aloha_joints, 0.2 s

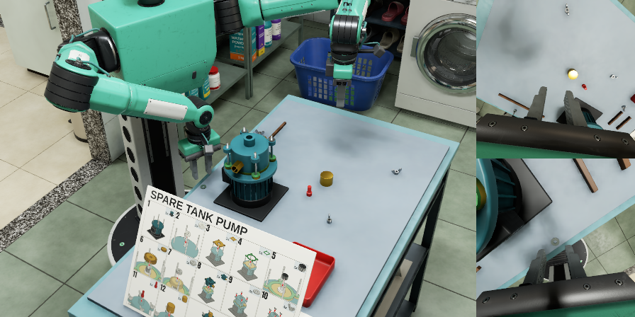R joints 112 22 -125 126 -87 57 99, 411 -74 70, -1 -1 -100, -5 -100 1, 33. L joints 108 53 -96 102 102 -96 -84, 574 293 259, 0 0 -100, 73 -69 0, 30. Torso joints 630. Base. Camera 1564 -676 1123, -67 42 -61, 56 83 -4
[1.882, 0.924, -1.671, 1.785, 1.778, -1.676, -1.466, 0.27, 1.956, 0.384, -2.187, 2.195, -1.523, 1.002, 1.735, 0.30, 0.630, 0.000, 0.000, 0.000]

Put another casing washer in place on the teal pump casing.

[1.881, 0.924, -1.671, 1.785, 1.778, -1.676, -1.467, 0.27, 1.942, 0.377, -2.193, 2.190, -1.539, 0.996, 1.743, 0.30, 0.630, 0.000, 0.000, 0.000]
